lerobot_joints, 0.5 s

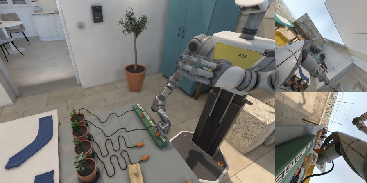R joints -7 23 -19 101 -92 34 29, 516 -103 78, 92 23 -33, -24 97 2, 4, tips 18 37 122, 20 65 123, 7 49 67, -11 47 60. L joints 54 57 -25 125 -143 32 -45, 571 27 614, 13 -98 12, -98 -15 -15, 104, tips 9 10 133, 25 -112 135, 7 -113 135, -11 -113 131. Torso joints 775. Base. Camera 960 249 777, -51 -64 -58, -79 62 2
{"right_j1.pos": -7.1, "right_j2.pos": 22.8, "right_j3.pos": -19.0, "right_j4.pos": 101.2, "right_j5.pos": -92.0, "right_j6.pos": 34.3, "right_j7.pos": 28.8, "right_grip.pos": 3, "right_thumb_x.pos": 17.6, "right_thumb_y.pos": 37.5, "right_thumb_z.pos": 121.8, "right_index_x.pos": 19.6, "right_index_y.pos": 65.4, "right_index_z.pos": 123.0, "right_middle_x.pos": 6.7, "right_middle_y.pos": 49.0, "right_middle_z.pos": 67.0, "right_ring_x.pos": -10.7, "right_ring_y.pos": 46.6, "right_ring_z.pos": 60.2, "left_j1.pos": 54.0, "left_j2.pos": 57.2, "left_j3.pos": -24.7, "left_j4.pos": 125.2, "left_j5.pos": -143.2, "left_j6.pos": 32.3, "left_j7.pos": -45.4, "left_grip.pos": 100, "left_thumb_x.pos": 8.8, "left_thumb_y.pos": 9.9, "left_thumb_z.pos": 133.1, "left_index_x.pos": 24.9, "left_index_y.pos": -112.5, "left_index_z.pos": 134.8, "left_middle_x.pos": 6.5, "left_middle_y.pos": -112.5, "left_middle_z.pos": 135.3, "left_ring_x.pos": -11.4, "left_ring_y.pos": -113.2, "left_ring_z.pos": 131.3, "t1.pos": 775.4, "forward.pos": 0.0, "left.pos": 0.0, "turn_left.pos": 0.0}

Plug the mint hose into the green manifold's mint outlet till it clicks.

{"right_j1.pos": -7.0, "right_j2.pos": 22.3, "right_j3.pos": -19.3, "right_j4.pos": 99.2, "right_j5.pos": -91.0, "right_j6.pos": 34.5, "right_j7.pos": 27.8, "right_grip.pos": 0, "right_thumb_x.pos": 18.7, "right_thumb_y.pos": 51.1, "right_thumb_z.pos": 117.1, "right_index_x.pos": 21.5, "right_index_y.pos": 51.2, "right_index_z.pos": 115.7, "right_middle_x.pos": 6.8, "right_middle_y.pos": 49.2, "right_middle_z.pos": 66.9, "right_ring_x.pos": -10.8, "right_ring_y.pos": 47.4, "right_ring_z.pos": 59.8, "left_j1.pos": 54.0, "left_j2.pos": 57.2, "left_j3.pos": -24.7, "left_j4.pos": 125.2, "left_j5.pos": -143.2, "left_j6.pos": 32.3, "left_j7.pos": -45.4, "left_grip.pos": 100, "left_thumb_x.pos": 8.8, "left_thumb_y.pos": 9.9, "left_thumb_z.pos": 133.1, "left_index_x.pos": 24.9, "left_index_y.pos": -112.5, "left_index_z.pos": 134.8, "left_middle_x.pos": 6.5, "left_middle_y.pos": -112.5, "left_middle_z.pos": 135.3, "left_ring_x.pos": -11.4, "left_ring_y.pos": -113.2, "left_ring_z.pos": 131.3, "t1.pos": 775.4, "forward.pos": 0.2, "left.pos": 0.1, "turn_left.pos": 0.0}
